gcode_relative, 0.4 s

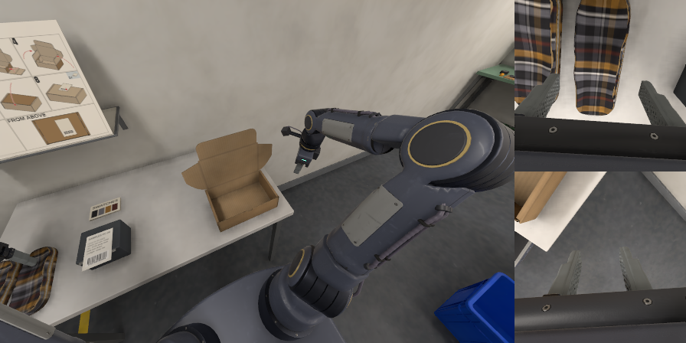R 405 -395 163, 18 1 -98, 69 -71 12, 43. L 472 540 101, -1 -1 -100, 5 -100 1, 92. Base. Camera 43 -35 665, 60 -30 -74, -45 -90 0

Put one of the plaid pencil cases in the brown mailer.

T2 G91 G1 X0.6 Y1.9 Z-54.0
